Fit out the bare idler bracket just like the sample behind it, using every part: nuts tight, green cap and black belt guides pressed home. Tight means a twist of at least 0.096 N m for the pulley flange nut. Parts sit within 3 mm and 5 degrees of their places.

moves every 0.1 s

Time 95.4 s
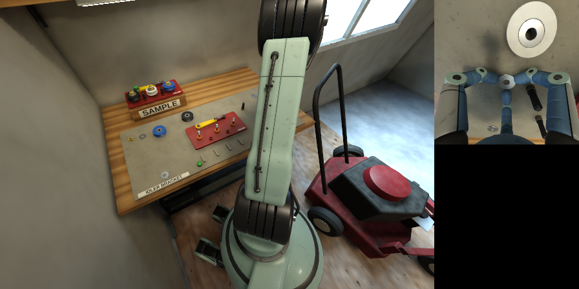C553 R564644396500600500400500506026t500478630i518510630m482511630e532527336

Rt500504499m504497498
Ri496498499m504497499
hold
R500501500500499501500t500504499
Ri495498498m504497498
R500502500500500500500
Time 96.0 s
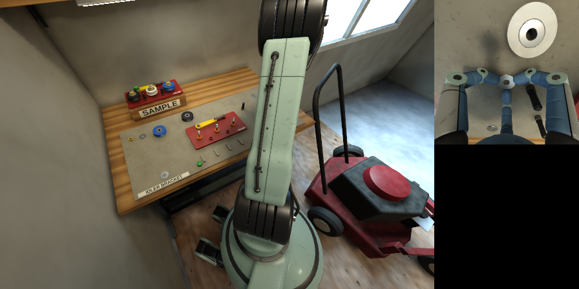C553 R564643396500600500400500505026t500479631i518510631m482511631e533527336

R499500500
R499496500
R500487500
R501478500
R495472498
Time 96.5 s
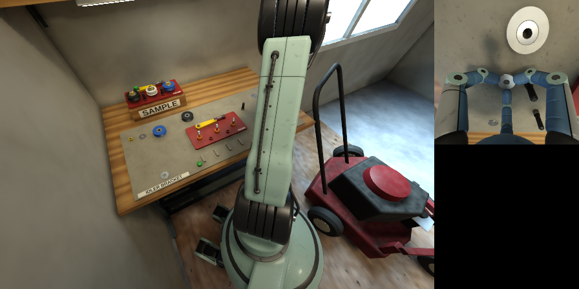C553 R564638396500600500400500505025t500479631i518510631m482511631e532525333

R485467496500501500500
R472470494500503500500
R460479491500505500500
R452488489499507500500
R450493489500508501500
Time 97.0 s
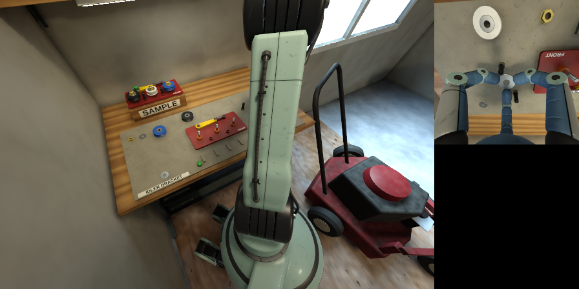C553 R550626393501600500401501511025t500479631i518510631m482511631e522518322

R450495488500509501500
R451495488500510501500
R449495488500511501500
R449496488499511501500
R449496488499511500500
